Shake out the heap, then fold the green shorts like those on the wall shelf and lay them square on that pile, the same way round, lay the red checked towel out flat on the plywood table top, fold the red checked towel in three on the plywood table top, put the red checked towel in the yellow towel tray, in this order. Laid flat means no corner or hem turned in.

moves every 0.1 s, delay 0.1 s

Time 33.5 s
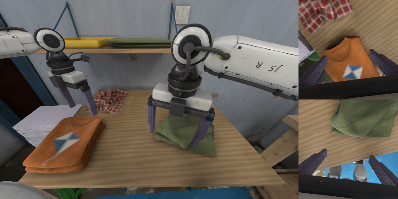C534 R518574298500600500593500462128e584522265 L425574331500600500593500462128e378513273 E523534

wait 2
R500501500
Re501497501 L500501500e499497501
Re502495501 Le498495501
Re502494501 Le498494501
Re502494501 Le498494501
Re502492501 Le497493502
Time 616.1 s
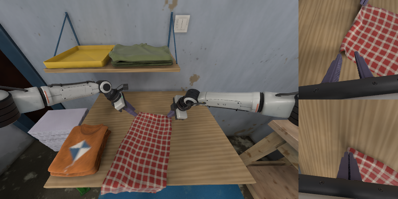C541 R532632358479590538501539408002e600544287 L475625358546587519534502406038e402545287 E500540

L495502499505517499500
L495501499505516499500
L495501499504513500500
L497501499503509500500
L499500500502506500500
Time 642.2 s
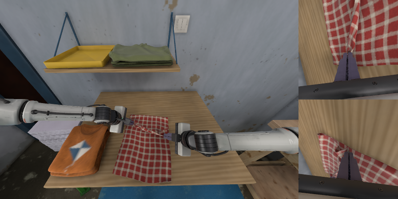C541 R522633322465578551491552415002e615556273 L471633344528583548490552415002e393542281 E500540

R501500491498499501500 L497500492
R501500494 L497500496499500501500
hold
hold
R501500500500500499510 L498500502500499501510
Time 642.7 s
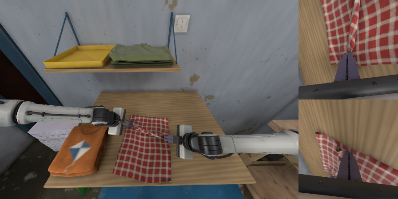C541 R522633318463579549491550414002e617555271 L470633340528584545490550414002e392541280 E500540

R501500499500500499508 L498500502500499501508
hold
hold
hold
hold
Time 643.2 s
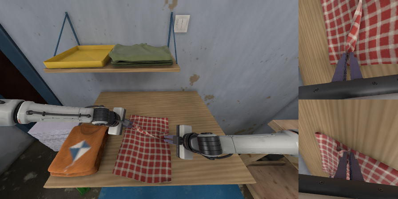C541 R522633318463579550491550414008e617555271 L470634340527585545491549414009e392541280 E500540

R500500501500500500511 L501499500500500500511
hold
hold
hold
hold
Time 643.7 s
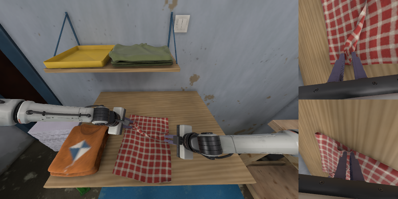C541 R523633318463579549491550414009e617555271 L470633341527585546491549414021e392541280 E500540

hold
hold
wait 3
R500498497499500500500 L499497496
R501494494498500501505 L499493492499500500504
R501490491498500501500 L498489489498500500500
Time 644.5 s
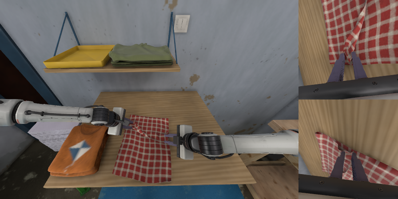C541 R523632317463579549491549413020e617555271 L470632339527585545491549413021e392541280 E500540

R500489489497500501509 L497488485496500500508
R500489487495500501500 L496487481495501500500
R501488485494500501505 L495488479494500501505
R501488483494500501500e503486498 L496489477494500501500
R500489483493500501504e502487499 L496490477493500501504
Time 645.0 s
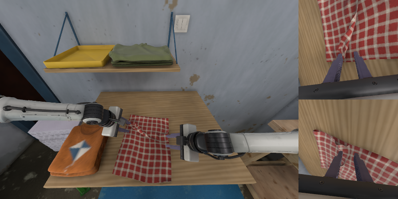C541 R523626310462582542490542410034e620551269 L468626330527588538490542410034e388535277 E500540

R500490484493500501500 L495491478493500501500
R500491486493500500500 L496492480494500501500
R500493488495500500500 L497493484495500500500e496490495
R500495491497500500500 L497495488496500500500e497492496
R500497495 L499498493
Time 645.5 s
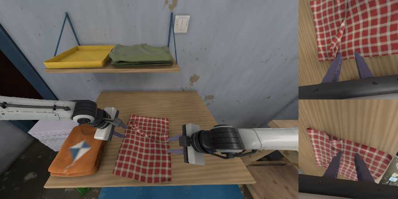C541 R523622302461586533490532406038e622546268 L466622319526592529490532406038e385531273 E500540

R500499498
L500500500
hold
L500500501
L501501505499501499500
L503501509498502498493
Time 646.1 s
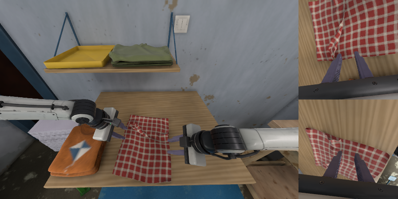C541 R523621301461586532490531405038e622545268 L466621319526593527490531405038e384530272 E500540

L504502512496503496500
L505502516495504493484
L507503520494506491500
L508503522493507491479
L509503524492507490500
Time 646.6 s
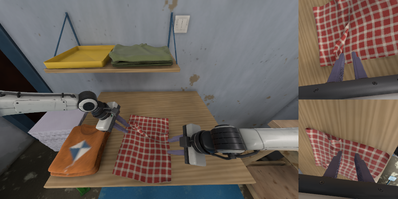C541 R523621301461586532490531405038e622545268 L469623327538591516485523404014e386533274 E500540

L509504525492506490496
L509505524492505492500
L509506524491504494500
L509507524491504495500
L509508524491503496497
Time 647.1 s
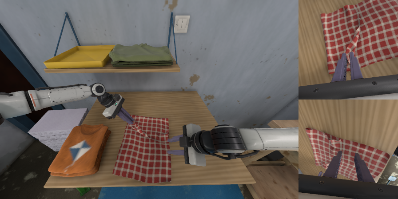C541 R523621301461586532490531405038e622545268 L473625340553585496478509403010e395545282 E500540

L508510521491503496500
L507511518492502496500
L505513514496501498500
L503514511
L501513508
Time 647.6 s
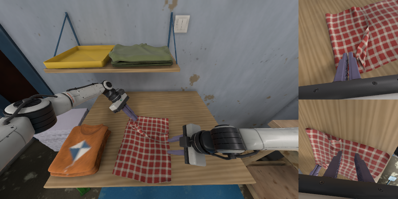C541 R523621301461586532490531405038e622545268 L477631349558580482473498404004e417556292 E500540

L500512505500499500500
L500507502
L500503501
hold
hold
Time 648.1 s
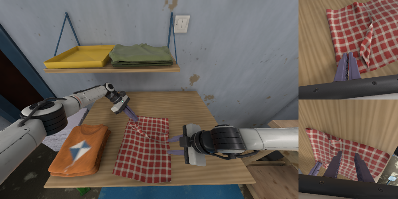C541 R523621301461586532490531405038e622545268 L478635351558580483474498404004e424559293 E500540

L499501499500500500505
L499501497500500500517
L498501495500500501500
L498501493500500501534
L498501493e486494497
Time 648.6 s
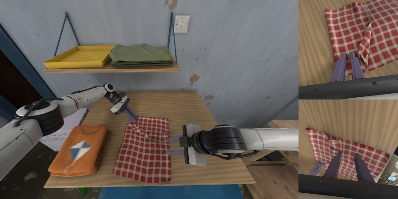C541 R523621301461586532490531405038e622545268 L477635350557580483474498404025e421559292 E500540

L497501492500500500520
L497501491
L497501491500500500517
L497501490
L497501490499500500518
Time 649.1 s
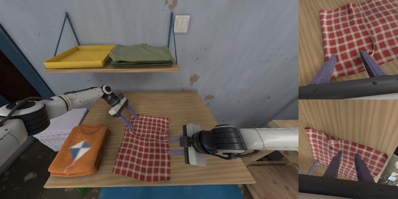C541 R523621301461586532490531405038e622545268 L476635345557580483474499404073e413556290 E500540

L497501489
L497501490500500500517
L497501490
L497501491499500500513
L498500492
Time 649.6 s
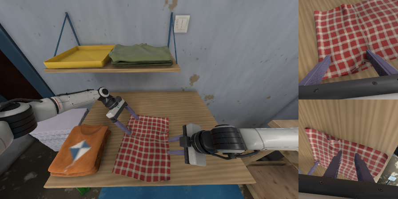C541 R523621301461586532490531405038e622545268 L475635340558580483474499403118e406555287 E500540

L498501493499500501504
L498501494
L499501495
hold
hold
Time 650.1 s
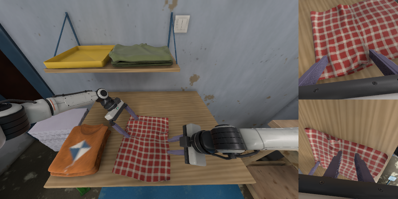C541 R523621301461586532490531405038e622545268 L474635337557580483474498403126e403555286 E500540

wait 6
R500500498499500501500 L499495499500500500500
R499500496 L498490497502500500495
R499500493498499501500 L497485494504500501500e485485494
R498501490497498502500 L496484489504500502477e483482493
R498501488496498503500 L494486483503499502500e478484487
